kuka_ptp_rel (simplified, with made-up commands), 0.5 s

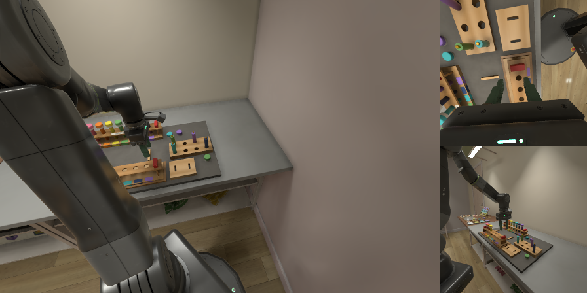R joints 23 23 97 0 59 -76, 414 -219 154, 0 1 -100, -80 60 0, 42. Torso joints 431. Base. Camera -114 -60 654, 48 -51 -71, -73 -68 0

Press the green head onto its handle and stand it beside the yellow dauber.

PTP_REL {A1 15.23, A2 5.46, A3 -0.74, A4 -0.29, A5 -4.73, A6 -16.45}
